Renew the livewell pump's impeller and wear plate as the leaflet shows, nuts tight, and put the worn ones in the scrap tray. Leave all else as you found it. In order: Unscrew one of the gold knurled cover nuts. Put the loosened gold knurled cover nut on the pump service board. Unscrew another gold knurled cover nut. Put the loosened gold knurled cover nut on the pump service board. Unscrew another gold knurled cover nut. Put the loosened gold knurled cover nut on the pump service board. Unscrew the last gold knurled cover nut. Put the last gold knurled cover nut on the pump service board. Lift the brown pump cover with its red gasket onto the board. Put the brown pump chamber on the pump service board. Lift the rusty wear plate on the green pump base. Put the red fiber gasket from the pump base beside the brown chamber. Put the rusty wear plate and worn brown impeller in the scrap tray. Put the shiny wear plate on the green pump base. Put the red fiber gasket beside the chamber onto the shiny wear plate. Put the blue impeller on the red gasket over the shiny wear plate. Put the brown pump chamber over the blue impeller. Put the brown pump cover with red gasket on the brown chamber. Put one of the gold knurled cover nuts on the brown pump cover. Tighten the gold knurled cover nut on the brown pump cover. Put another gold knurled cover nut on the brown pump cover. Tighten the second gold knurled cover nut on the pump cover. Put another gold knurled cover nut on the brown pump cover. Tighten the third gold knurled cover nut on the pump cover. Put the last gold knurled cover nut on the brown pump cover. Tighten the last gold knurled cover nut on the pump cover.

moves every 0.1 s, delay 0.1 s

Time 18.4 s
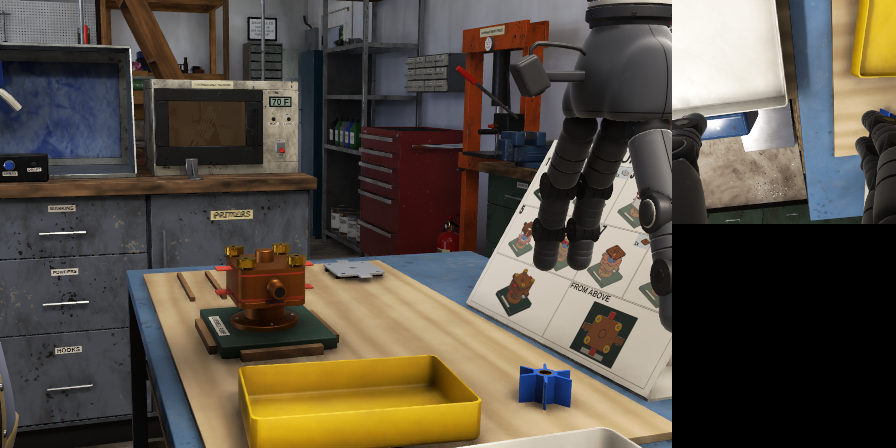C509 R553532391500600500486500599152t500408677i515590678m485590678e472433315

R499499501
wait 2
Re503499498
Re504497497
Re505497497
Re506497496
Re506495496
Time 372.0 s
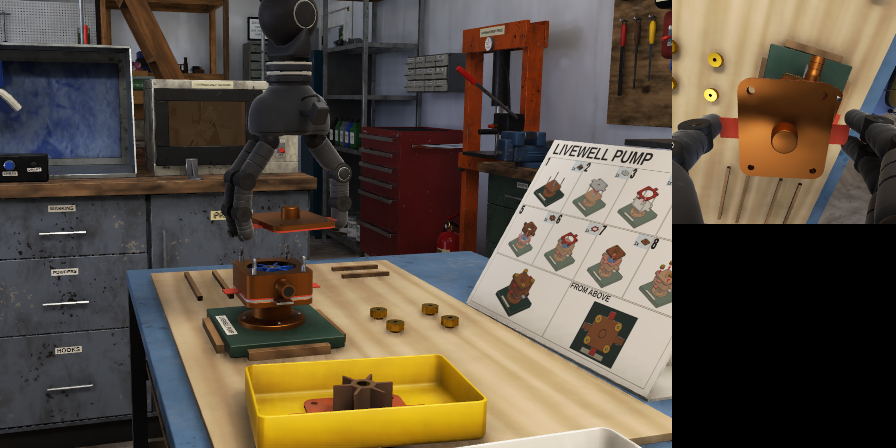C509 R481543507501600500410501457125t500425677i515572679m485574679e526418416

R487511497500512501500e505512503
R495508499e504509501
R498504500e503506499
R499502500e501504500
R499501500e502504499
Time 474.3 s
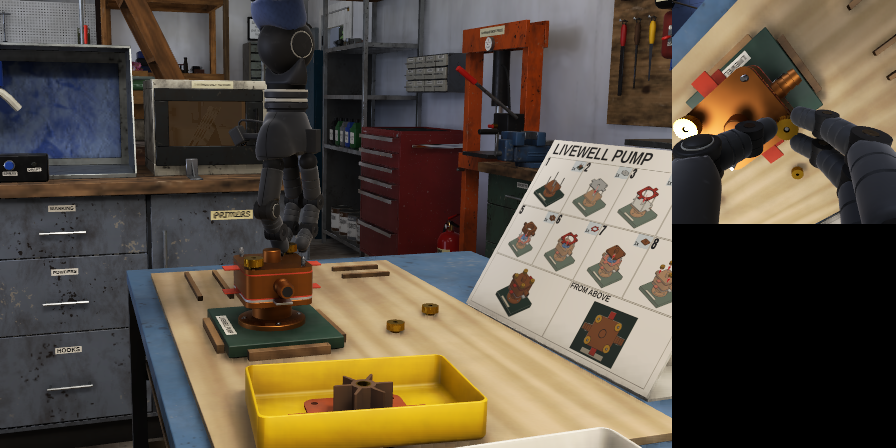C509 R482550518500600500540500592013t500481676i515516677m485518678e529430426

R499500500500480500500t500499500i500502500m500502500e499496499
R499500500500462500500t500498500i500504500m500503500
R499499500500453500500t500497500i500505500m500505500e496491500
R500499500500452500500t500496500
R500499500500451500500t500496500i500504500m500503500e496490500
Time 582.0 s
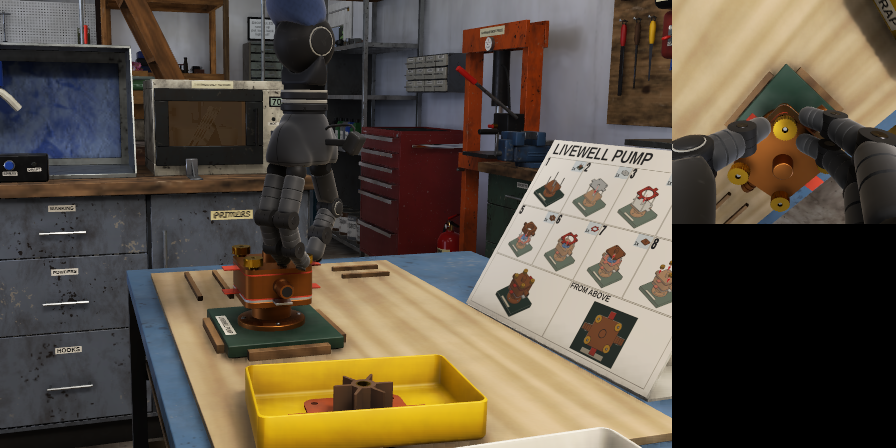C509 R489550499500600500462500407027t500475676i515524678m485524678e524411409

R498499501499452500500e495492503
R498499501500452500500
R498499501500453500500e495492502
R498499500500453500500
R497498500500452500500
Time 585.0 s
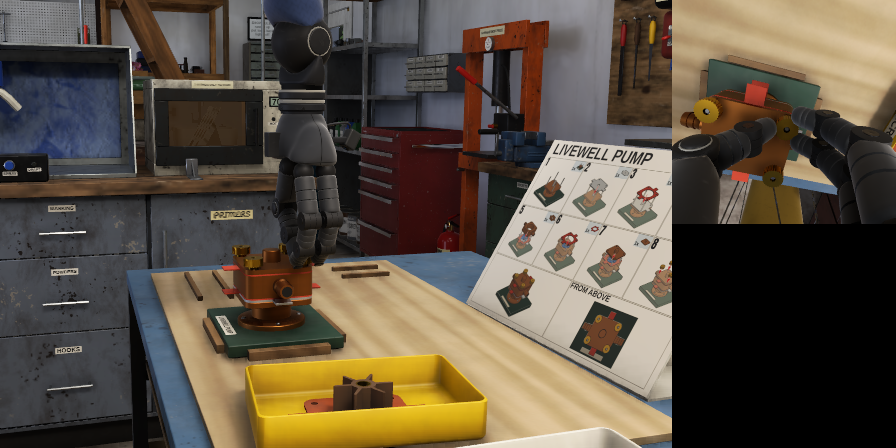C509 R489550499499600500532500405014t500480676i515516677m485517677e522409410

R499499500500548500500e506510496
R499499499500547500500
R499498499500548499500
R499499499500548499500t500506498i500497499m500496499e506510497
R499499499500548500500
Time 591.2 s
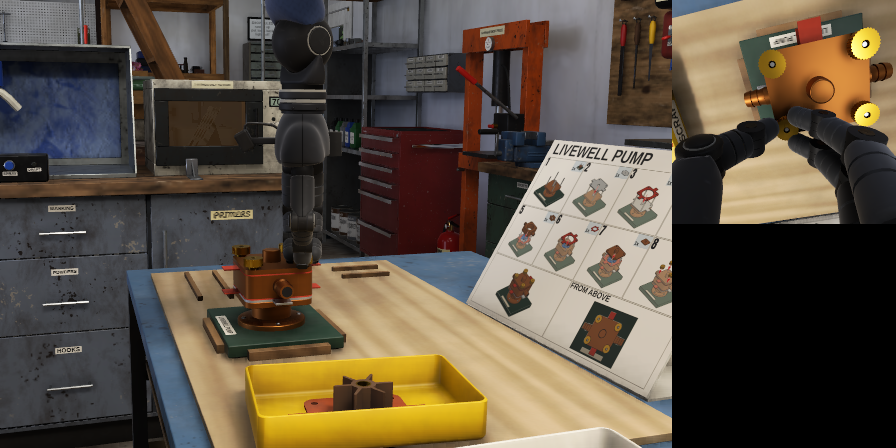C509 R489550498500600500511500599009t500483676i515512677m485517678e532427405

R498499502500549500500i500499500m500493498
R499499502500538499500t500508497i500501501m500490497
R500499501500518500500i500504501m500489496
hold
hold
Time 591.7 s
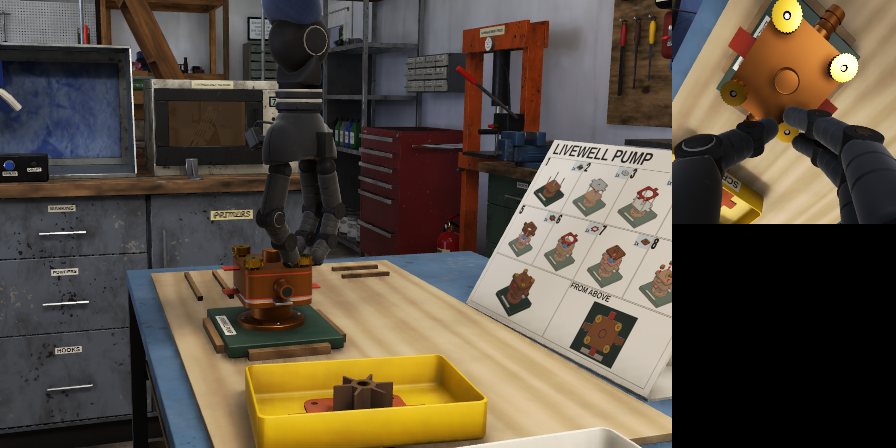C509 R488550498499600500560500580009t500483676i515508675m485519679e533429406

Rt500506498i500505502m500492498
Rt500502500i500501501m500497500
Rt500499500i500501500m500501500
Rt500498500i500502500m500502500
R501498499t500497499i500505500m500503499
R501496499t500496500i500506501m500504500
R501492499t500492500i500517502m500507499e498493496
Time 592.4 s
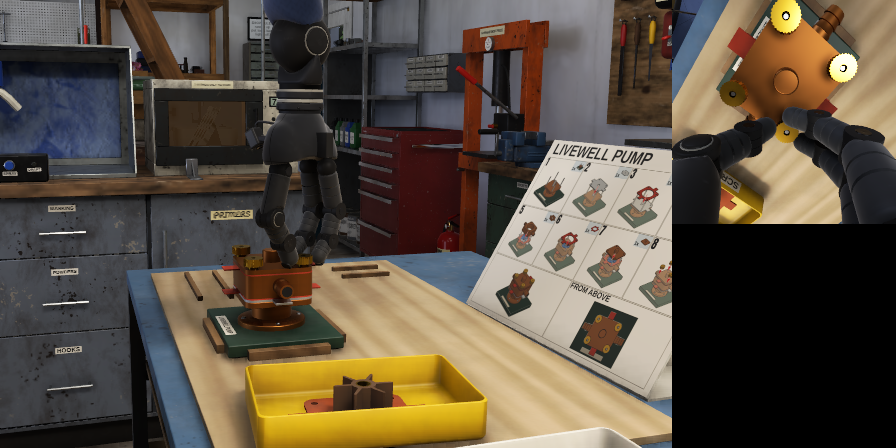C509 R488550499499600500560500580013t500480676i515509674m485523679e533429406

R501489499500500499500i500521503m500504499
R499487500t500496500
R498486500i500505501
R498490501i500499501m500499500
hold
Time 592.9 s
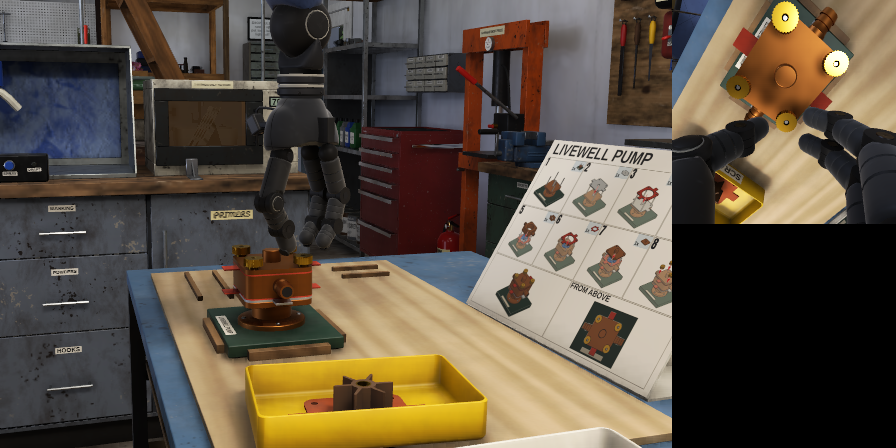C509 R489544498500600500560500580032t500473676i515528677m485527678e531424404

R499499501
hold
R499498500t500495500i500504500m500505500
R498494500t500487500i500513500m500513500
R497488501t500479500i500521500m500521500e497492497
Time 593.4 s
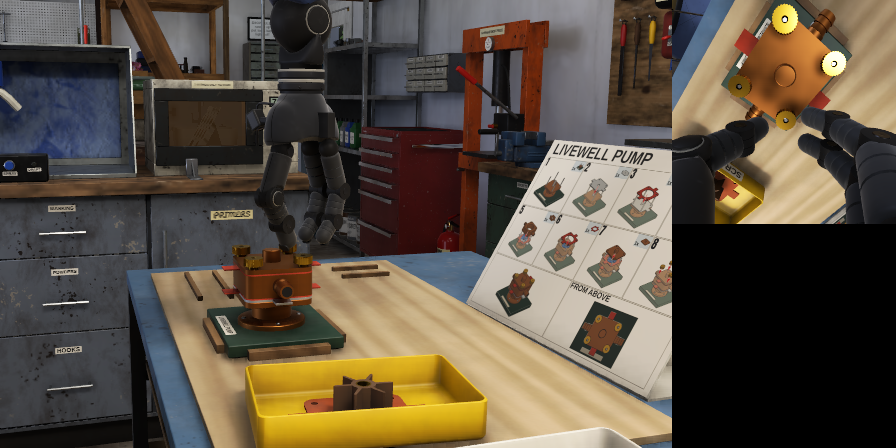C509 R489544498500600500560500580036t500470676i515528678m485529678e531424404

R494481503500498500500t500475500i500525500m500525500e488474499
R488474504500495500500t500474500i500527500m500527500e483466501
R481467506500493500500t500473500i500527500m500527500e484470502
R476464508500493500500t500473500i500526500m500526500
R474464509499493500500t500473499i500527499m500527499
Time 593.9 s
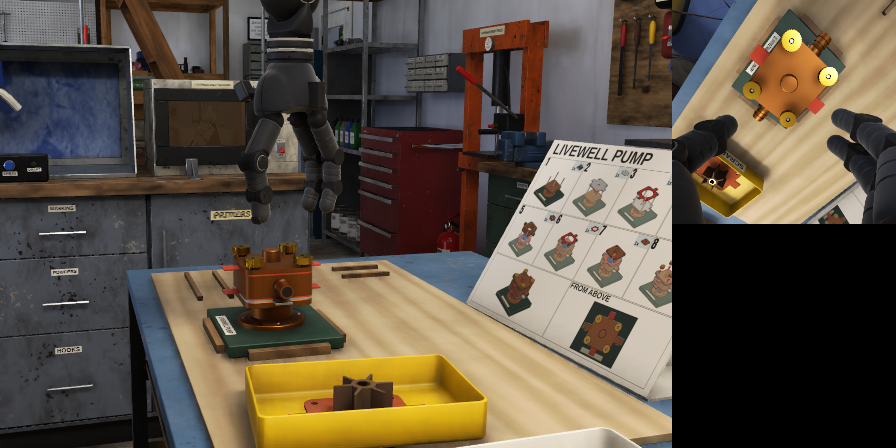C509 R483531500500600500553500585113t500431677i515567679m485567679e523409405

R474467510499493500500t500484500i500515500m500515500
R477476509500494501500i500511499m500511499
R481486506500495501500t500495500m500504500e493491506
R489494503t500497500
R496498502500499500500
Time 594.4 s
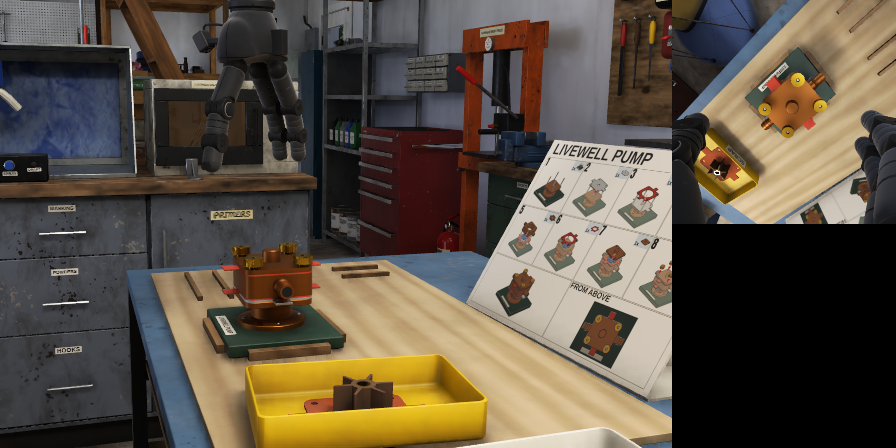C509 R471518504500600500544500590152t500408677i515591678m485591678e518401409

hold
hold
R498499500
hold
hold
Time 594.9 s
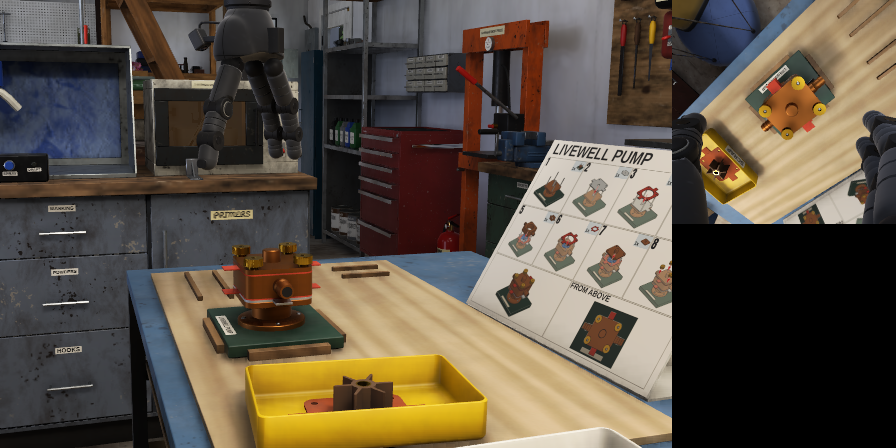C509 R471518504500600500543500590152t500408677i515591678m485591678e518401409

hold
hold
hold
hold
hold
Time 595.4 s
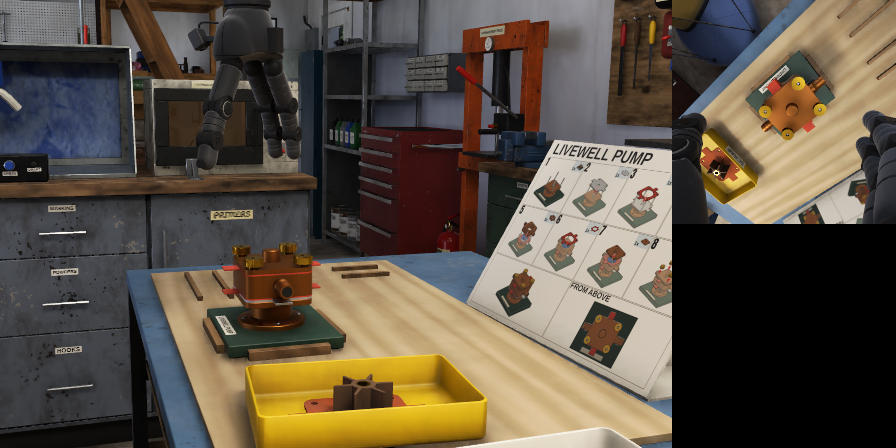C509 R471518504500600500543500590152t500408677i515591678m485591678e518401409

hold
hold
hold
hold
hold
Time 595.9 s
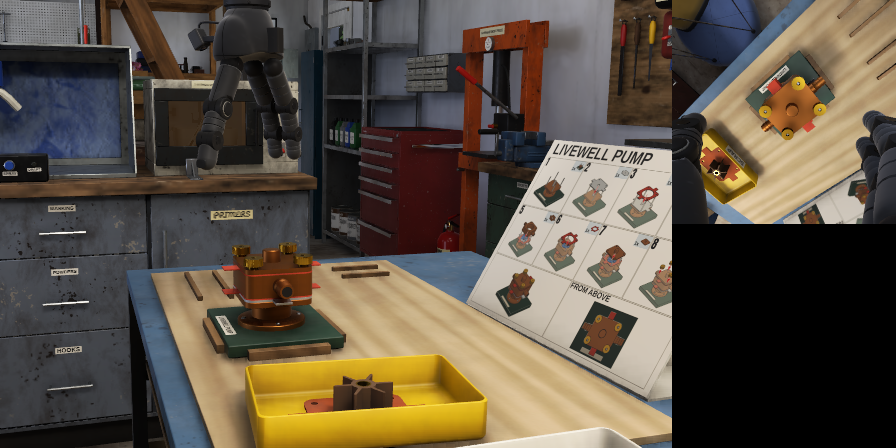C509 R471518504500600500543500590152t500408677i515591678m485591678e518401409

done
